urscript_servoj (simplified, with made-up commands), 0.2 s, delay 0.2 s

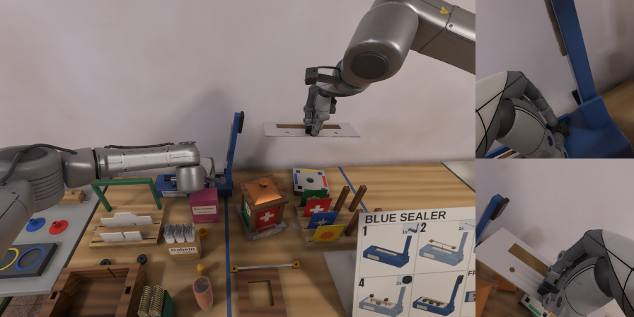R joints 77 74 -49 115 -107 89 -118, 572 -236 383, 0 0 -100, 100 -9 0, 7, tips 17 39 134, 26 62 135, 7 62 135, -11 47 60. L joints 73 34 -86 81 -155 48 -86, 745 26 58, 26 -17 -95, -96 4 -27, 3, tips 18 -38 123, 19 -66 124, 7 -48 79, -11 -43 70. Torso joints 761. Base. Head -6 40. Camera 141 -10 669, 76 -7 -65, -10 -100 0
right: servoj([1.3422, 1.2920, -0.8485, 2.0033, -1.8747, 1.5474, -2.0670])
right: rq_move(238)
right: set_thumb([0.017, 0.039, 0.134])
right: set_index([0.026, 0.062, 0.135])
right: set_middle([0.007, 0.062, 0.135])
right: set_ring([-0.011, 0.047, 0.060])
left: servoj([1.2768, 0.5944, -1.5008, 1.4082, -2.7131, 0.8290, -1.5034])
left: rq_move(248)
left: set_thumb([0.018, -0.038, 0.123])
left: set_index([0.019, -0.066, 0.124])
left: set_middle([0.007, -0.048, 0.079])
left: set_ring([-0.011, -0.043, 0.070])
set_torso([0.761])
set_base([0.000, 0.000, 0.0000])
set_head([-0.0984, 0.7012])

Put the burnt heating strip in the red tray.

right: servoj([1.3428, 1.2926, -0.8478, 2.0044, -1.8744, 1.5477, -2.0665])
right: rq_move(255)
right: set_thumb([0.019, 0.054, 0.128])
right: set_index([0.024, 0.054, 0.132])
right: set_middle([0.006, 0.053, 0.130])
left: servoj([1.2723, 0.6216, -1.4849, 1.4294, -2.7016, 0.7956, -1.4921])
left: rq_move(255)
left: set_thumb([0.019, -0.048, 0.119])
left: set_index([0.021, -0.055, 0.120])
left: set_middle([0.007, -0.048, 0.075])
left: set_ring([-0.011, -0.043, 0.066])
set_base([0.000, 0.000, 0.0003])
